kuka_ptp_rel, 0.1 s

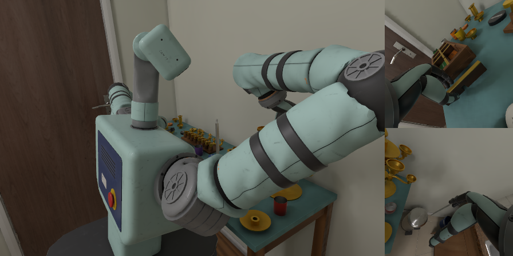R joints -35 139 87 129 144 -124 155, 360 -194 335, 0 -1 -100, 82 -57 1, 81, tips 13 -10 103, 18 89 104, 3 90 105. L joints 85 104 -123 93 65 -63 142, 351 705 30, 1 18 -98, -4 -98 -18, 22, tips 12 -22 104, 18 -56 105, 3 -57 105. Torso joints 206. Base. Camera -128 -545 580, 48 81 -33, 85 -52 -6

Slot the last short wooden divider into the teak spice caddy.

L: PTP_REL {A1 -0.40, A2 -0.42, A3 -0.07, A4 -0.26, A5 -0.22, A6 0.34, A7 0.40}
